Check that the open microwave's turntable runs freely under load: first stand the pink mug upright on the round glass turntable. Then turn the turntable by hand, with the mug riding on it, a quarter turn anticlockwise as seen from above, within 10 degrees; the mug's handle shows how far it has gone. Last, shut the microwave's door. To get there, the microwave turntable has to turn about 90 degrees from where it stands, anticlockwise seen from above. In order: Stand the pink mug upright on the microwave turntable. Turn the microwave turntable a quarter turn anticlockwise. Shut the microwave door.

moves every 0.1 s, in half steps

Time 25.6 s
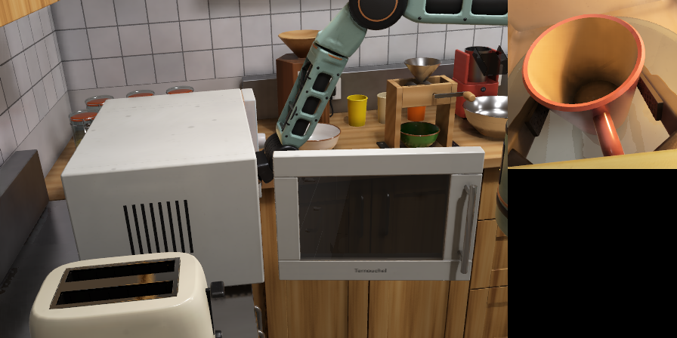C524 R454643525412547493492500600080e556534521

hold
R498500492
R497500493
hold
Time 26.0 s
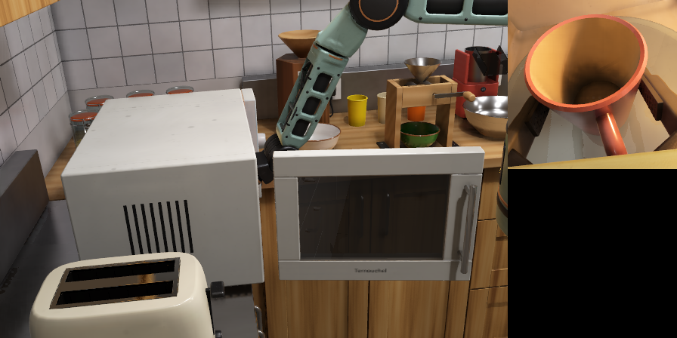C524 R454643524412547493492500600080e556534520

hold
hold
R525494503
R551490504
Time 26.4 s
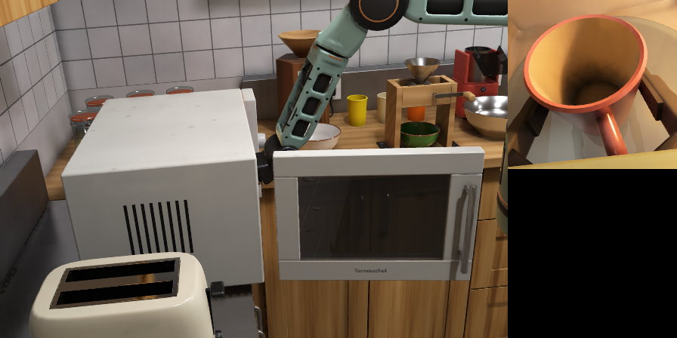C524 R454643523412547493492500600080e556533520

R578488508
R592490508
R606494508
R614500501501498498460e509456504
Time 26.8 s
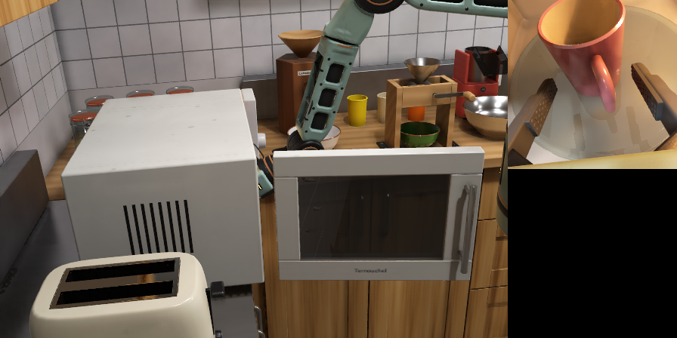C524 R469641525412547493492500600080e557525522

R589514474502494487460e503468485
R547530440503488475460
R496542407504484466500
R464548397506482463460
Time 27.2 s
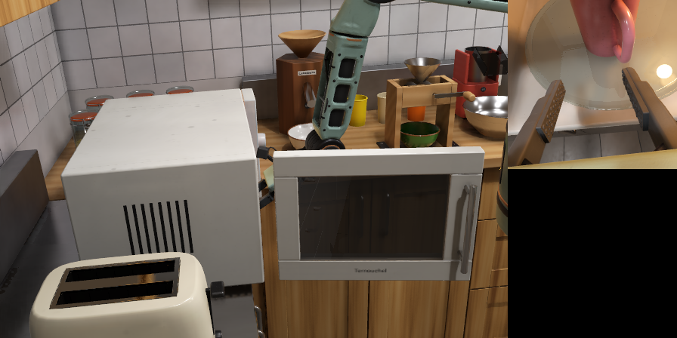C524 R479645517418557489486500599046e557521518

R447544415506486467460
R443540438504490476469
R449536465502494487500
R461532483
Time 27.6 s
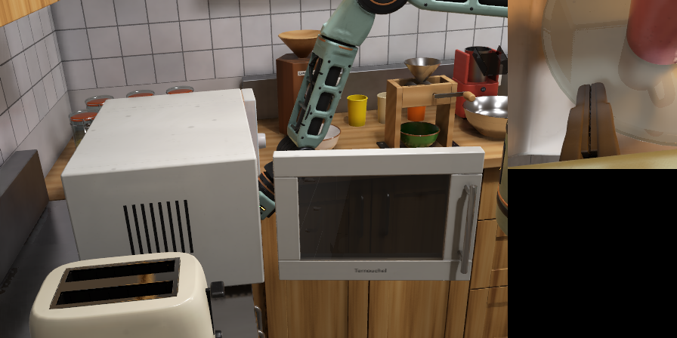C524 R470653505429569485479500598000e555527513

R476530496
R488526499
R497518501
R498508499
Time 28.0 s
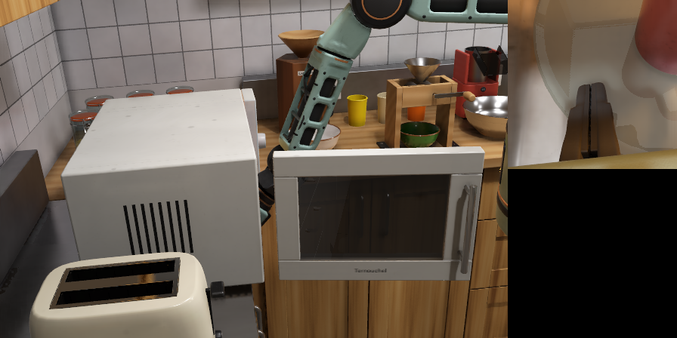C524 R466657504429569485479500598000e555532513

hold
hold
R503504502
R511506512499502497500
R519506525499504497500
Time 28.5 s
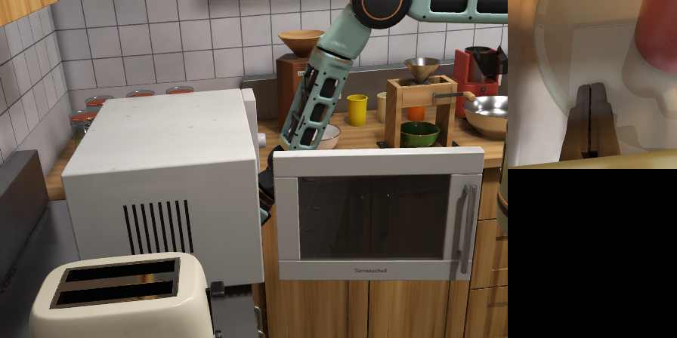C524 R467657505430569485479500598000e555532514

R526506543499506497500
R529504557500508500500
R527506570500508500500
R522504581500510500500
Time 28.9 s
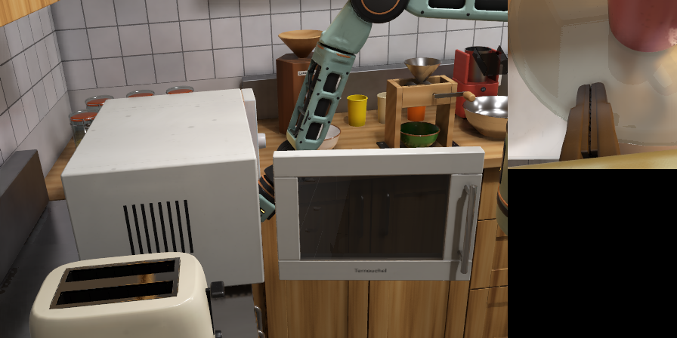C524 R472657514429569488483500599000e555530518

R512504588500510500500
R503504594501512498500
R491504594501512498500
R479506593500512500500
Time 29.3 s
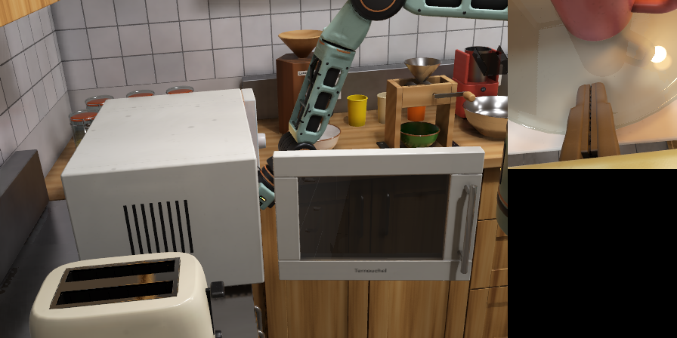C524 R472657530429570493490500599000e557531527

R467506586500510500500
R460506579500510500500
R454506566498510499500
R452508555500510500500
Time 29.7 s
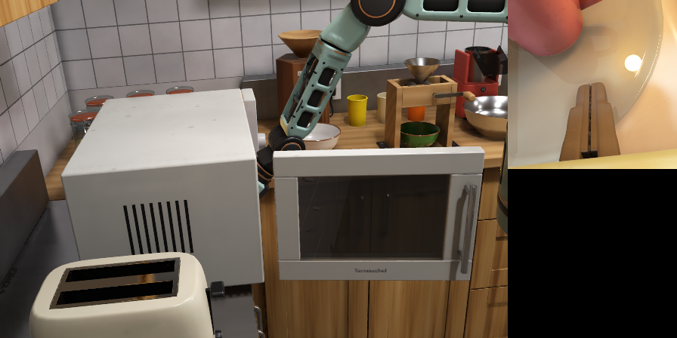C524 R465657544428570497496500600000e560535536

R456508542
R463508533500506500500
R476508520
hold
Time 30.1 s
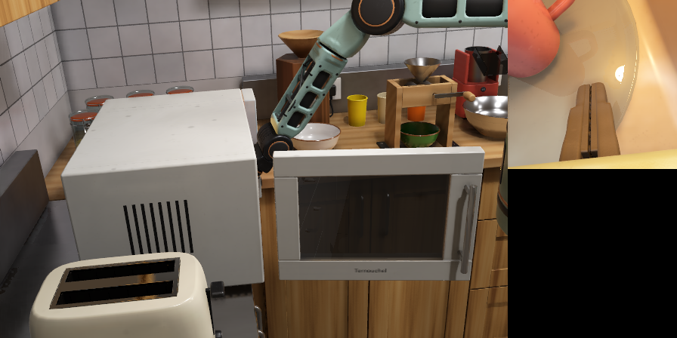C524 R460657549428569499499500600000e561541540

hold
hold
R511474498499500497500
R529452493500500493500
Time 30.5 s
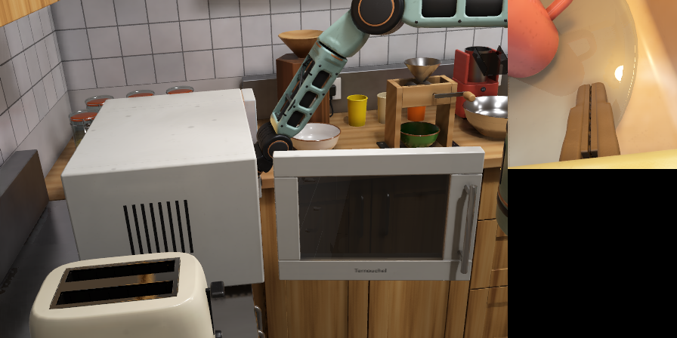C524 R460656549429570499499501600000e561541541

R564438486501500488500
R600444475501498481500
R624456472502498477500
R633460470501498474500
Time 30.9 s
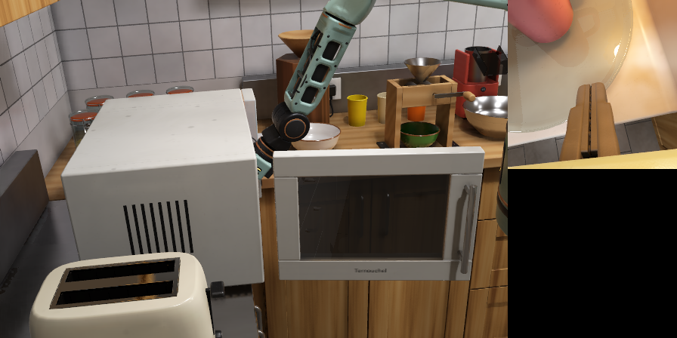C524 R476647546436577499499500600000e562522538

R633460466501500474500
R629454458501498474500
R622446451501498474500
R613438442502496472500
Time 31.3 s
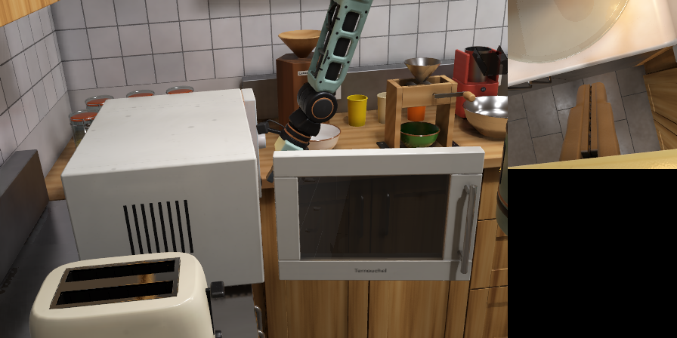C524 R498639539448586499498500600000e567504532

R603430433502494472500
R590424423501492474500
R580420417502492477500
R575416416502492477500
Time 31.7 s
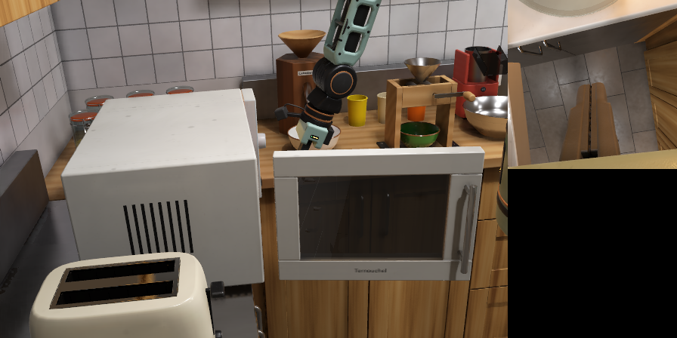C524 R511628528460591499494499600000e574487525

R573414412502490477500
R572412411503490475500
R570414413503490475500
R570412413502490477500
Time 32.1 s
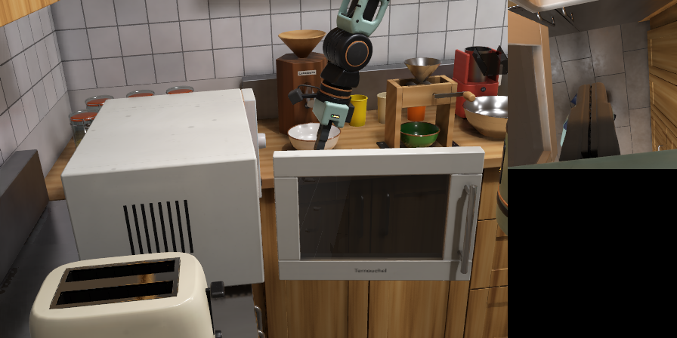C524 R525612512474597498488499599000e584472519

R572412411502490477500e568436486
R572414411502490477500
R567418407502490477500
R556428398502490480500
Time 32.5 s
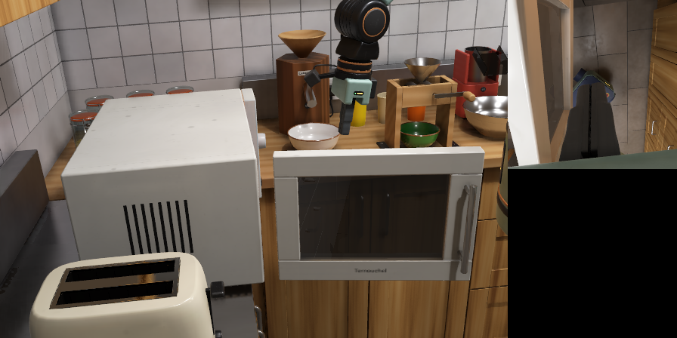C524 R536598497487599498483499598000e595462515

R538448383500490486500
R520468373501490491500
R504492369501490496500
R495510377499490497500
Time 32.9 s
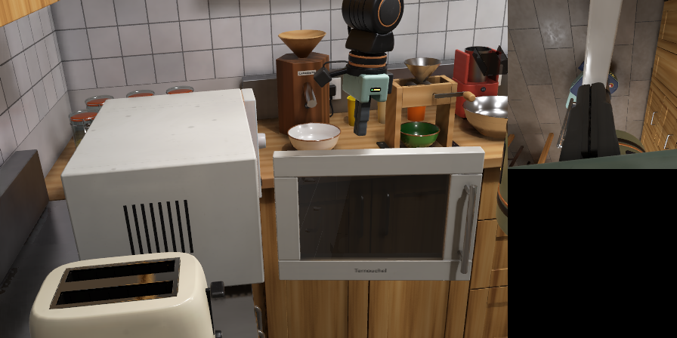C524 R539593476492600499477499597000e598459506

R496542412
R497566452
R500576486499498502500
R500566500
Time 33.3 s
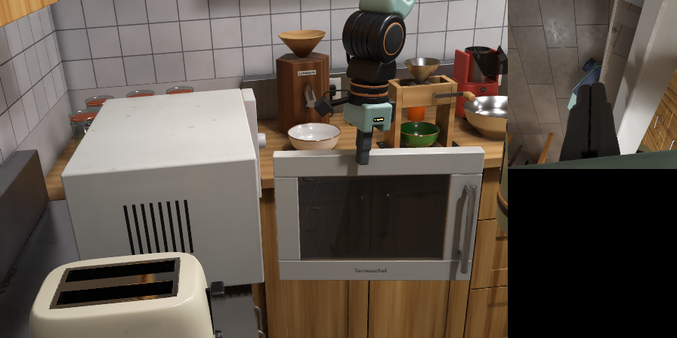C524 R539603468493600498475500597000e590465499

R502542504
R503520502500500500500
hold
hold
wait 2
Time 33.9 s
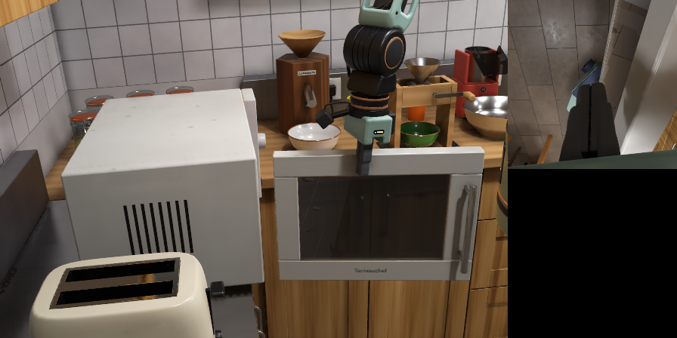C524 R539607468492600498474500597000e587468497

R500498500
R501498503
R501498506
hold
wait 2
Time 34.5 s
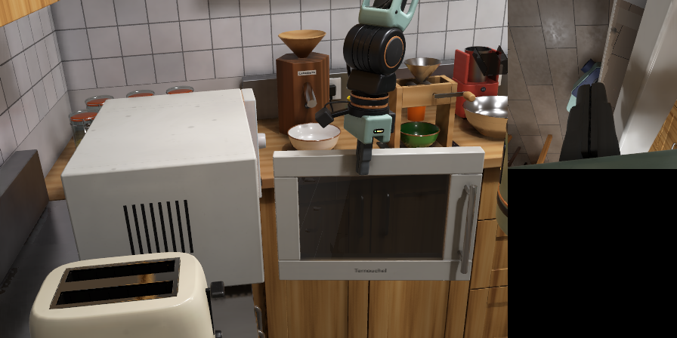C524 R539607469492600498474500597000e587468498

hold
R502500518
R503500538499502502500
R504500561501504503500
R503500573501506503500
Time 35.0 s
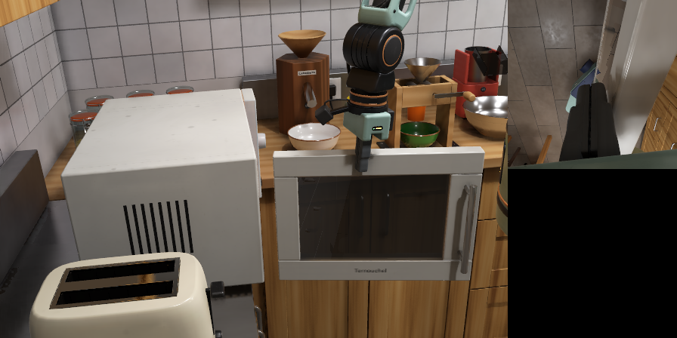C524 R539607473492600497475500597000e587467501

R497500588502508501500
R490500595500510500500
R479500600500512500500
R470500599500512500500
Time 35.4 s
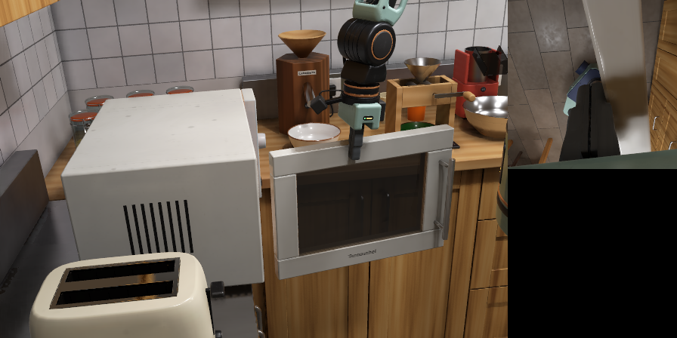C524 R538608489491600498481500598000e588467509

R459498594500512500500
R450498590500510500500
R440498583500510500500
R432500577500510500500
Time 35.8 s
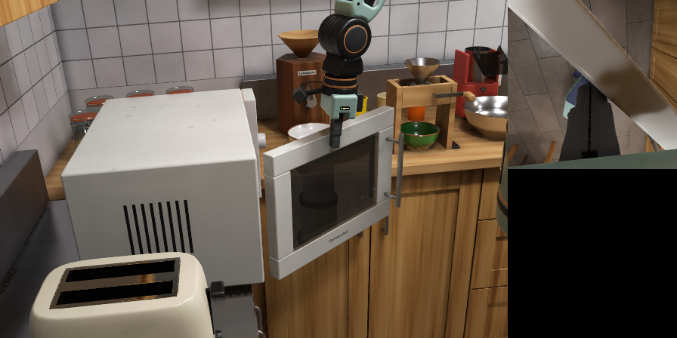C524 R531607503491600499486500599000e587470519

R424500567500512500500
R421500557500512500500
R423500544500510500500
R428498533500508500500
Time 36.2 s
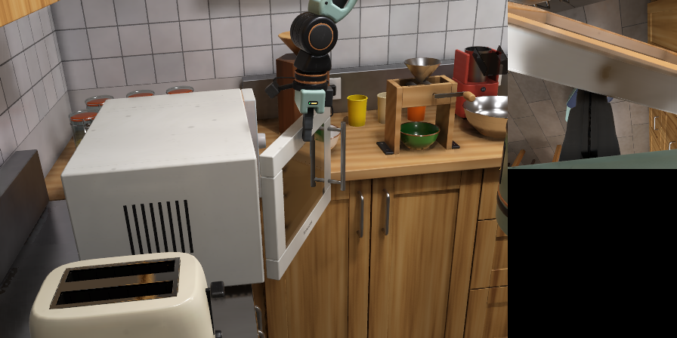C524 R517608515491600499494500600000e583476526

R437498524500508500500e476534517
R444498517e478530511
R452498510502506501500e481526506
R459500506502504501500e483524500
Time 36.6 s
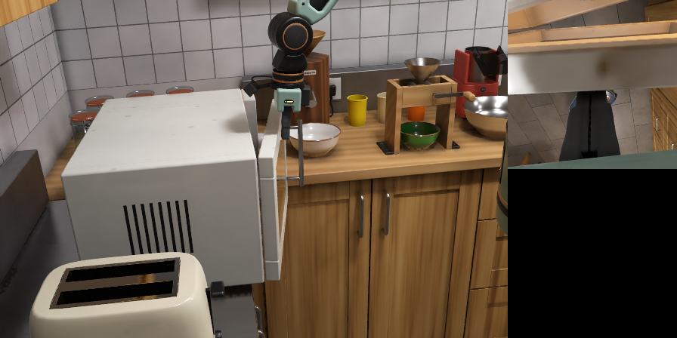C524 R507607519492600500497500600000e579481528

R466500503502504501500
R471500504
R473498503500504500500
R479498502
